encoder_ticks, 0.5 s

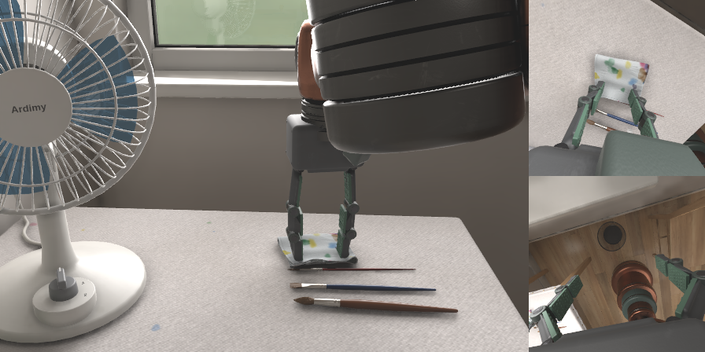R joints 100 32 -67 91 98 -97 80, 605 34 260, 0 0 -100, 0 -100 0, 138. L joints -35 76 26 119 77 -81 22, 312 633 31, 1 0 -100, 18 -98 0, 53. Torso joints 331. Camera -321 668 395, 92 7 -38, 7 -100 0
3181,2417,1285,3080,3161,943,2957,138,1648,2911,2340,3397,2924,1125,2304,53,331

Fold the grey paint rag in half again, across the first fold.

3181,2417,1285,3081,3160,943,2957,138,1640,2904,2343,3403,2919,1125,2303,53,331
